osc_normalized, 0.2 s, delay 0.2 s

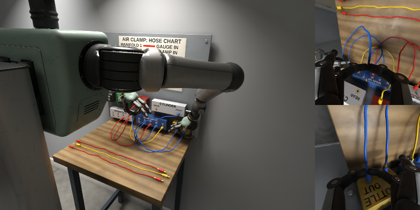R 600 -281 49, 16 34 -93, -1 94 35, 0, tips 0 -10 130, 23 80 144, 0 7 133, -23 87 141. L 451 -46 197, 8 -34 -94, 0 94 -34, 0, tips 0 11 129, 23 -78 145, 0 -7 131, -23 -77 145. Base. Camera -295 -495 604, 85 37 -37, 41 -91 3

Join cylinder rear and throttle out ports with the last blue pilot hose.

[0.000, 0.000, 0.000, 0.000, 0.000, 0.000, 0.80, 0.000, -0.105, 0.053, 0.000, 0.052, -0.038, 0.000, 0.150, 0.083, 0.000, 0.033, -0.028, 0.000, 0.000, 0.000, 0.000, 0.000, 0.000, 1.00, 0.000, 0.000, 0.000, 0.000, 0.000, 0.000, 0.000, 0.000, 0.000, 0.000, 0.000, 0.000, -0.002, 0.000, 0.000]
